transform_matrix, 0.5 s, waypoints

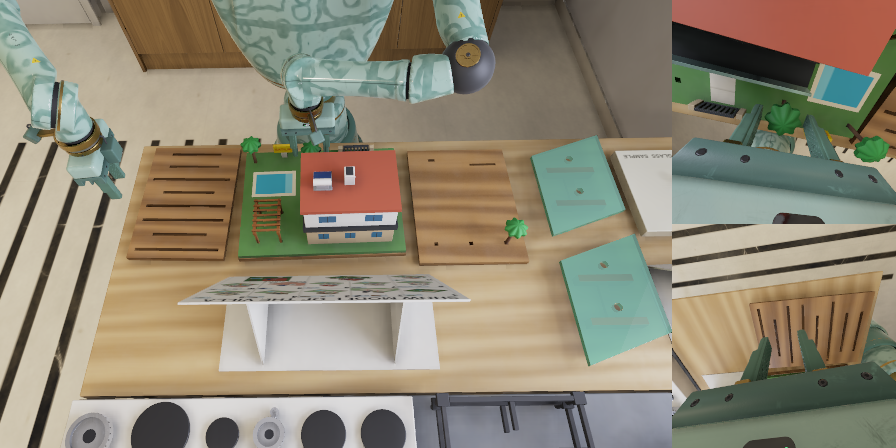R 439 -362 172, 0 0 -100, -99 -11 0, 38. L 294 6 87, 0 0 -100, 3 -100 0, 58. Base. Camera 938 72 878, -49 -1 -87, 1 100 -2
right matrix: 0.108 -0.994 0.002 0.439 -0.994 -0.108 0.003 -0.362 -0.002 -0.002 -1.000 0.172; gripper: 0.038
left matrix: 0.999 0.034 0.002 0.294 0.034 -0.999 -0.001 0.006 0.002 0.002 -1.000 0.087; gripper: 0.058
base: 0.000 0.000 0.000

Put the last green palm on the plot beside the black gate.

left matrix: 0.999 0.034 0.002 0.294 0.034 -0.999 0.001 0.007 0.002 -0.001 -1.000 0.119
